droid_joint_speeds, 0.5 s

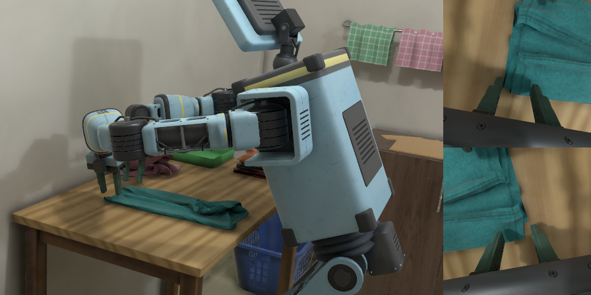R joints 103 8 -87 58 90 -79 -40, 586 -10 838, -8 19 -98, 100 -1 -8, 42. L joints 104 26 -88 72 -88 79 -44, 578 126 839, -9 -19 -98, -100 -1 9, 43. Torso joints 415. Base. Camera -384 1580 1461, 37 -89 -26, -91 -41 8

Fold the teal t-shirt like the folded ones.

[-0.07, -0.02, -0.01, -0.07, -0.04, 0.06, -0.05, 0.62, -0.07, -0.04, -0.02, -0.09, -0.03, -0.06, -0.05, 0.61, 0.000, 0.000, 0.000, 0.000]
